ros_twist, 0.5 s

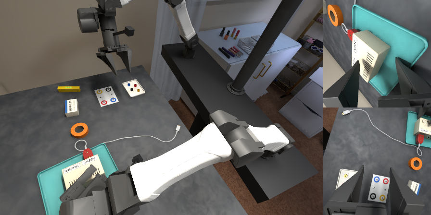R 467 -116 187, -3 53 -85, 96 25 12, 53. L 628 189 41, 40 -52 -75, -44 61 -66, 73. Camera 569 392 601, -33 -56 -76, -92 37 13

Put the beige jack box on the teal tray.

right_twist: {linear: {x: 0.000, y: 0.000, z: 0.000}, angular: {x: 0.00, y: 0.00, z: 0.00}}
right_gripper: {position: 0.053}
left_twist: {linear: {x: -0.037, y: 0.021, z: 0.013}, angular: {x: 0.00, y: 0.08, z: -0.04}}
left_gripper: {position: 0.073}
